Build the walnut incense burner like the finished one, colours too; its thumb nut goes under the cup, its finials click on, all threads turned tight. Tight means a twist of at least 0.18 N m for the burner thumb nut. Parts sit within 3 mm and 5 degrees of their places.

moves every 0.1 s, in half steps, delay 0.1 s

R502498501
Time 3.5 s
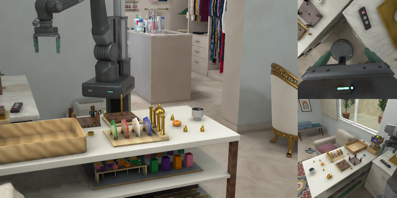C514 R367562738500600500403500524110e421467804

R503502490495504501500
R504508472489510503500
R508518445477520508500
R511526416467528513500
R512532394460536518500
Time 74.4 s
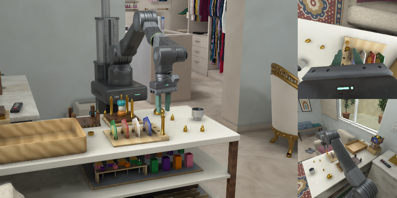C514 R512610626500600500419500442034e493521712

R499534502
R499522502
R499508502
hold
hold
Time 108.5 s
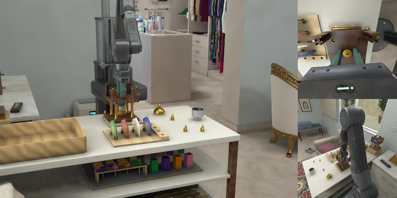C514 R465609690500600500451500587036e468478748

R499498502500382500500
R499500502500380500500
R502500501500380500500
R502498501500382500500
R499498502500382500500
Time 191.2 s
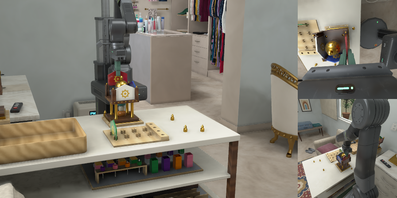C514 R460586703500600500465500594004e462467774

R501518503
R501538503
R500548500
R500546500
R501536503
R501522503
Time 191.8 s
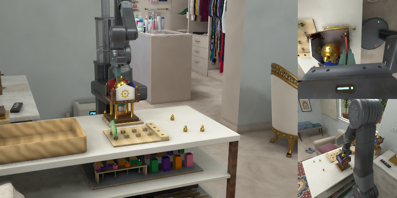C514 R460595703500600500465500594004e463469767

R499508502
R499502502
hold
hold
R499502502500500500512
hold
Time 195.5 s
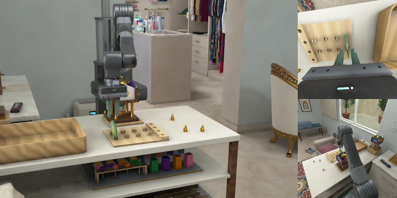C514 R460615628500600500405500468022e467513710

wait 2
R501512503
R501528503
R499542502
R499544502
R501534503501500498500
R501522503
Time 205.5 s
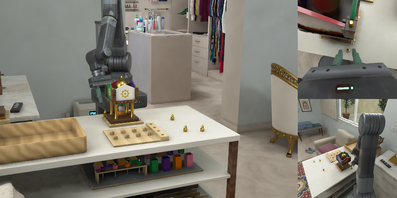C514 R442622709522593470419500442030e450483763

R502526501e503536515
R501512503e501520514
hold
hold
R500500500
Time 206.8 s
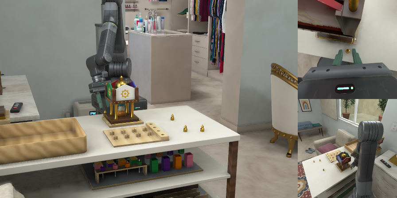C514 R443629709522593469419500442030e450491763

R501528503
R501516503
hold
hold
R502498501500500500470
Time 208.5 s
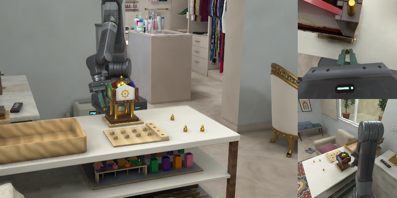C514 R443624708522593469418500443012e451490765

R503376495500520500500
R504374489500534500500
R505378482500548500500
R508398477500562500500
R510422474498572499500
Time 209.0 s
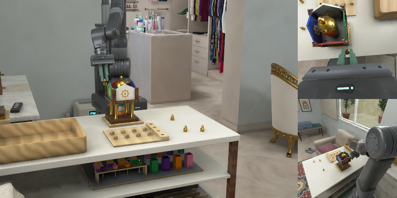C514 R444591705511593465404500471012e456484798

R510454471498576499500
R509482473498574499500
R508506477500562500500
R509520484501546498500
R505522491499526497500
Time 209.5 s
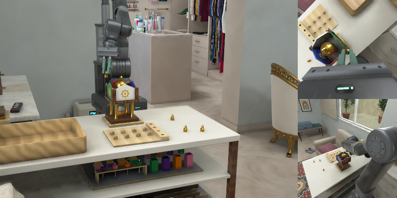C514 R446584699487593465406499533012e456484800

R501516498498510499500
hold
hold
R500500500
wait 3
R500506500500502500500
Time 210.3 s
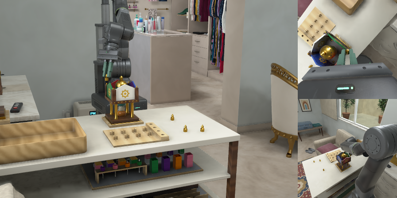C514 R446587698485593466409500541012e457484796

R500514500
R502518501
R502516501
R500514500
R499512502
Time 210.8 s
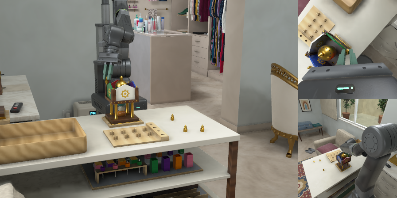C514 R446591698485593466409500541012e458484794

hold
hold
R500510500
R500518500
R502524501
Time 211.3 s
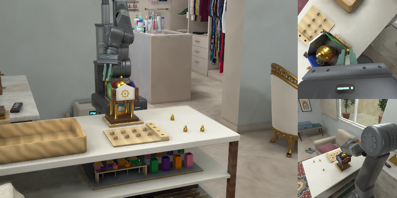C514 R446592698485592465409501541012e458484793

R501528503
R501530503
R501528503
R501518503
R501510503
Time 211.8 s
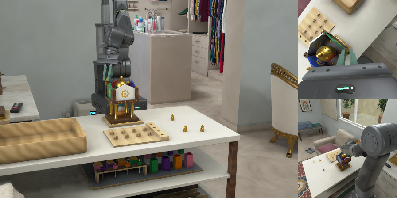C514 R446592698484592464409501541012e458484793

R501508503
hold
hold
R501502503
R501498503
R501496503
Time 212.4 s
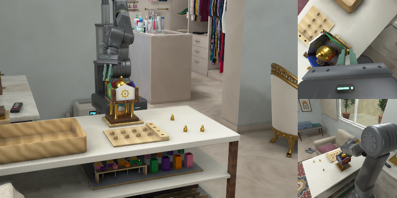C514 R446592698485593465409501541012e458484793

hold
hold
R501496503500500500514
hold
hold
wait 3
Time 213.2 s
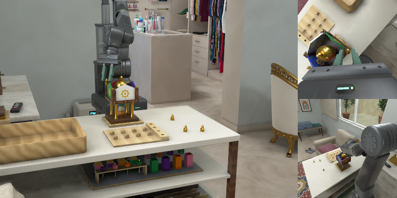C514 R446592698485593466409500541026e458484793

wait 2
R500480500
R505458499502500501504
R532442500504500500500
R566440496508500498500
R601464493513500494500
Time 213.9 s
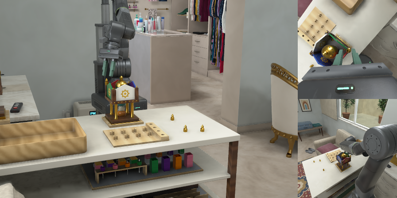C514 R449584698485593467409500541030e457484797

R622496491516500493500
R632520490516500493500
R634534491517500491500
R628546493517500491500
R624554492517500491500
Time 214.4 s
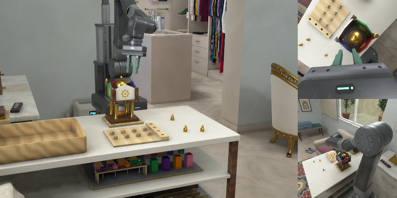C514 R481583696490597480409499542030e463485787

R621564493517500491500
R614574494514500492500
R605586493513500494500
R595594494511500493500
R578602496510500494500
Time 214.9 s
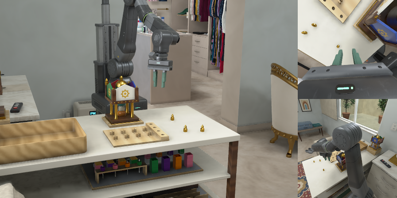C514 R513601694496600494409499542030e482492767

R558604499507500495500
R533588498505500496500
R514566499
R504540500
R501522503
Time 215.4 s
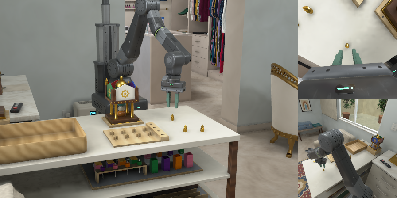C514 R527625693499600500409499542030e497503753

hold
hold
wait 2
R497500501
R496500500
hold
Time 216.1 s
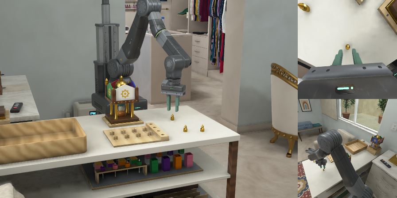C514 R527628693499600500409499542030e498504752

hold
R499498502
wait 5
R498518503
R498534503499500497500
R499536502
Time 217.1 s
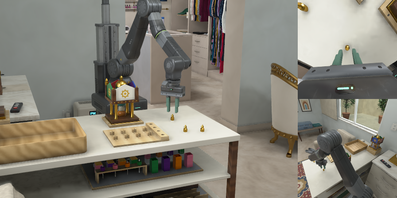C514 R526631693499600500409499542030e498505751

R499526502
R499516502
R499504502
hold
R499498502500500500470
R499498502
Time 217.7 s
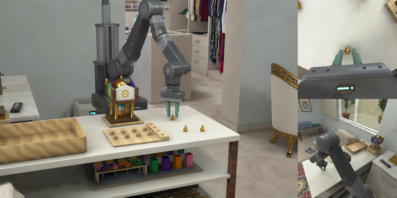C514 R527636693500600500409500542030e500507749

hold
hold
hold
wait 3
R493478501
R487454499
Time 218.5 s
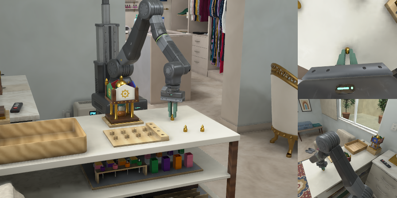C514 R527636693500600500409500542012e500507749

R467424493
R448404486
R429394483
R419394481
R412396480
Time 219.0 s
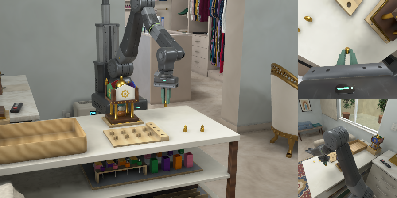C514 R516615690501600500409501542012e488498757

R409398478
R407406477
R409418478
R421446481
R439472486
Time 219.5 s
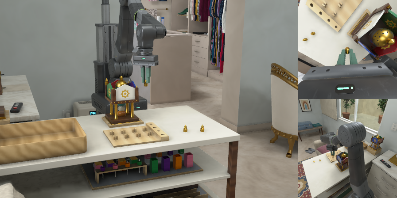C514 R492589684501600500409501542012e472491766

R466496492
R488508498
R497508501
hold
hold
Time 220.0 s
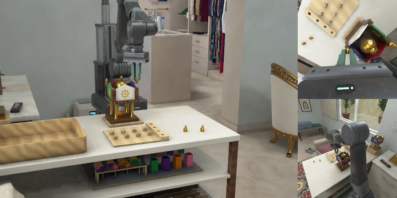C514 R483587682500600500409500542012e469490765

hold
hold
R502500504
hold
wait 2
R500506500
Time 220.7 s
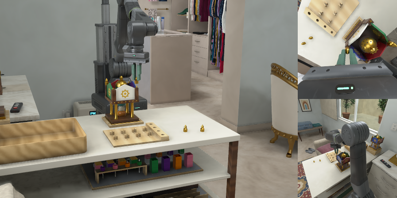C514 R483587682500600500409500542012e469490765

R500512500499498502500
R499516502
R499514502
R499512502
R499510502
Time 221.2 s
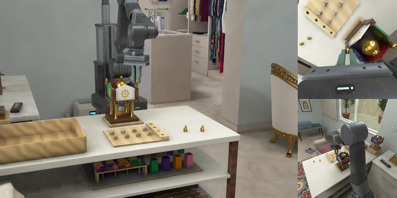C514 R483591682500600500409500541012e470491764

R501506503
hold
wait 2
R499508502
R499516502
R499524502
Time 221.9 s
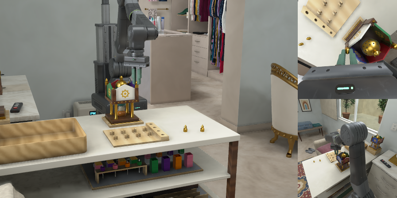C514 R483592682500600500409500541012e470491764

R499530502
hold
hold
R499516502
R499506502
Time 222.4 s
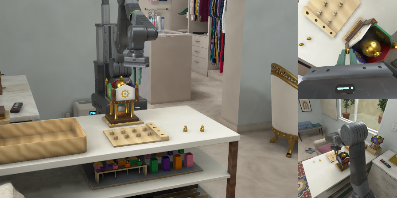C514 R483592682500600499409500541012e470491763

R499504502
hold
hold
R499500502
R499496502
hold
R499494502
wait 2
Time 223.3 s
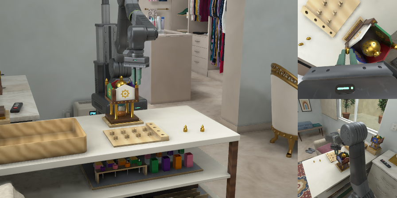C514 R483592682500600500409500541012e470491763

R499494502500500500514
hold
hold
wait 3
R501502503
hold
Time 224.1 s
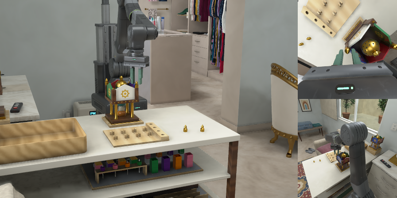C514 R483592682500600500409500541026e470491764

hold
hold
R499480502
R503460499498500499504
R522452490
R546460476
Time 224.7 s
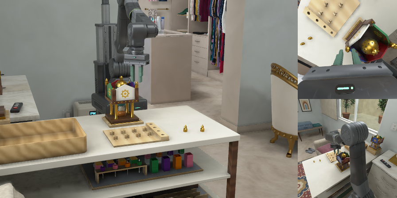C514 R483588682500600500409500541026e470491765

R573496461
R590532450
R595556446
R594564448500502500500
R590570450
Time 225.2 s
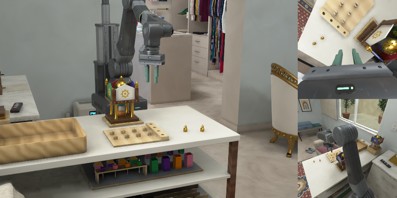C514 R503590670500600500409500541030e480497754

R588574451
R584578453499500497500
R580582456
R574582459
R564578465
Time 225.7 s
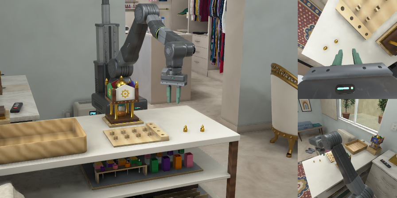C514 R527611657500600500409500542030e497514736

R543566476
R524548486
R511528493
R504516498
R500506500
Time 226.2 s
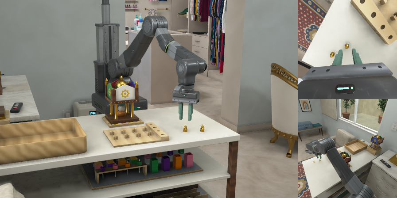C514 R538627651500600500409500542030e505528728

hold
hold
hold
hold
hold
R497498501
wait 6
R499518502
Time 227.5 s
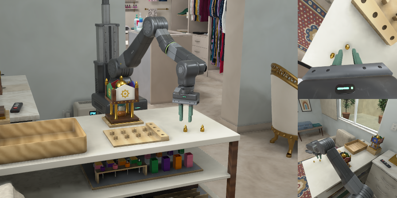C514 R538628651500600500409500542030e505528728

R501536503
R501538503
R499526502
R497514501
hold
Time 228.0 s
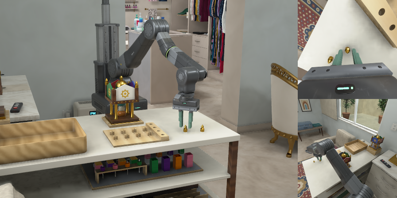C514 R538635651500600500409500542030e507531726

hold
R499498502500500500470
hold
hold
hold
hold
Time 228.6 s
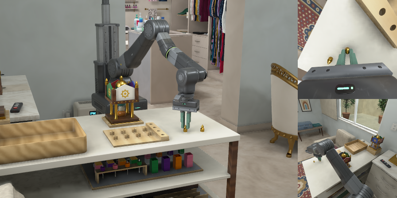C514 R538636651500600500409500542012e507532726

hold
R491482504
R480462507
R456440512
R435428518
R415420523
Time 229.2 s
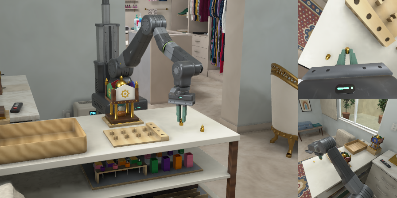C514 R532627652500600500409501542012e503526728

R407418525
R402418527
R400420526
R397422527
R396426528
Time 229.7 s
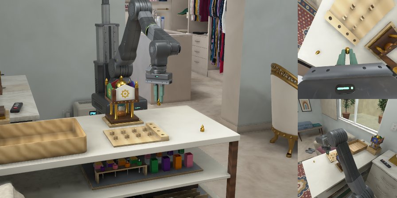C514 R506605659501600499409501542012e486508739

R396428528
R395430527
R391436530
R388442531
R391458530
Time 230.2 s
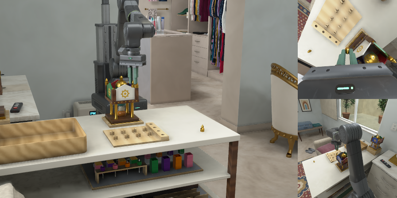C514 R477586667501600500409501541012e471496752

R399476528
R426502520
R456522512
R481526505
R494516503
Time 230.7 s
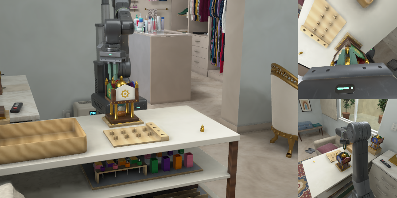C514 R456585672501600500409501541012e462492758

R501506503
R501502503
hold
R501498503
hold
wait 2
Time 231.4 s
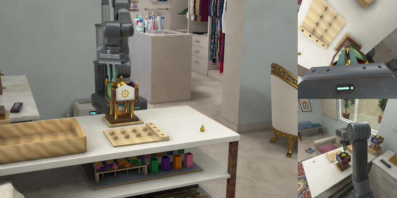C514 R456587672500600500409500542012e462493757

R503498502
hold
R501498503
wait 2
R501506503
R501514503499498502500
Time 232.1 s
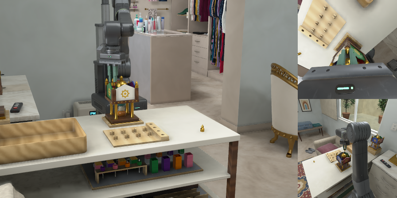C514 R457587672500600500409500542012e462493757

R499516502
R499514502500500500500
R500512504
R501510503
R501506503
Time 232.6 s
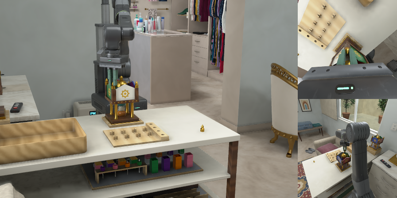C514 R456591672500600500409500541012e462493756

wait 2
R501508503
R501516503
R501522503
R501528503
hold
